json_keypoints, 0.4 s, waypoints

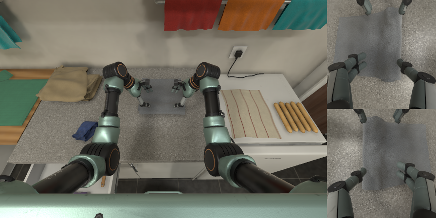R 592 -61 231, 15 47 -87, 99 0 17, 68, tips 0 -43 145, 12 42 147, -12 42 146. L 594 77 232, 16 -47 -87, -98 0 -18, 68, tips 0 44 145, 12 -42 147, -12 -42 147. Base. Head 0 56. Camera 125 0 829, 55 0 -83, 0 -100 0
{"right": {"points": [574.1, -118.1, 335.3, 548.5, -61.6, 223.5, 635.3, -61.3, 238.5], "thumb": [0.0, -43.3, 145.3], "index": [11.5, 41.8, 146.8], "middle": [-11.5, 42.0, 146.4]}, "left": {"points": [575.5, 132.9, 336.7, 551.0, 76.5, 224.6, 637.9, 76.8, 240.2], "thumb": [0.0, 43.6, 145.1], "index": [11.5, -41.7, 146.7], "middle": [-11.5, -41.8, 146.7]}, "base": [0.0, 0.0, 0.000], "head": [0.000, 0.980]}

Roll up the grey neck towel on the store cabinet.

{"right": {"points": [556.9, -119.7, 311.1, 523.7, -64.7, 200.6, 611.6, -64.3, 209.7], "thumb": [0.0, -43.7, 145.9], "index": [11.5, 42.4, 146.3], "middle": [-11.5, 42.5, 146.2]}, "left": {"points": [560.9, 135.1, 312.1, 528.5, 79.8, 201.5, 616.3, 79.3, 211.2], "thumb": [0.0, 43.9, 145.2], "index": [11.5, -41.3, 147.0], "middle": [-11.5, -41.9, 146.7]}, "base": [-0.1, 0.0, 0.000]}
